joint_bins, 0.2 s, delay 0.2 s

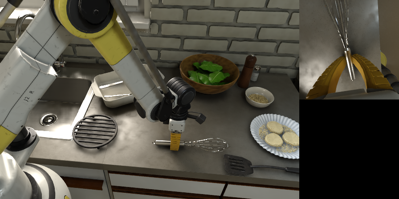R joints -39 51 154 0 90 40, 449 344 920, 0 0 -100, 0 -100 0, 19. Torso joints 256. Camera 411 -208 1620, -8 75 -65, 99 10 0

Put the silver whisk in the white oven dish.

121 114 115 128 128 134 31 128
